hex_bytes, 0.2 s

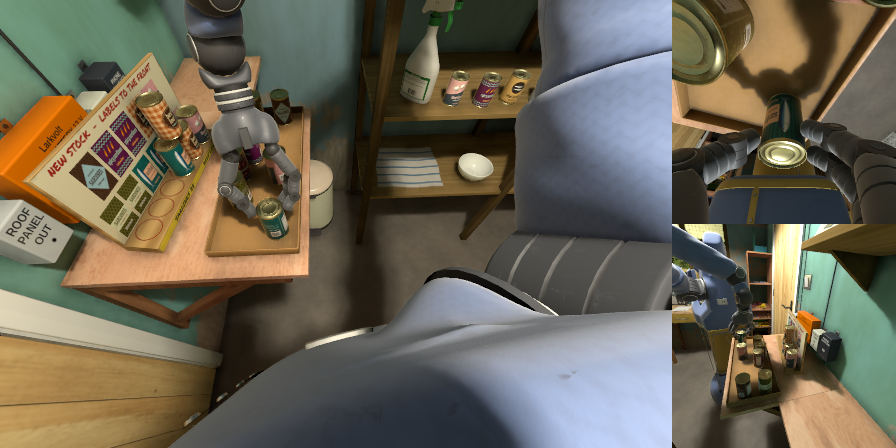R -137 413 314, 14 90 -42, 95 0 32, 46, tips 0 -37 177, 15 26 178, -15 36 178. Base. Camera 500, 0 84 54, 100 0 0

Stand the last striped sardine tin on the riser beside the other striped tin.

800800800800800800B778008008008007D27FF800800800800800800
